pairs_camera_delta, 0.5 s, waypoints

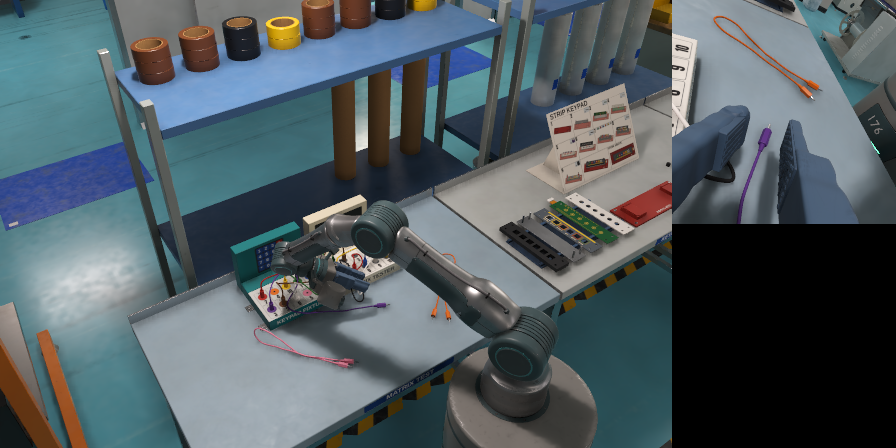R 80 179 1770, 88 33 33, 16 45 -88, 32. Base. Camera 1347, -3 -78 -63

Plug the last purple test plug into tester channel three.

position x=+33 y=+32 z=+23 rotation rx=+1.6 ry=-3.0 rz=-8.8 | base forward=+0 left=+0 turn_left=+0.0
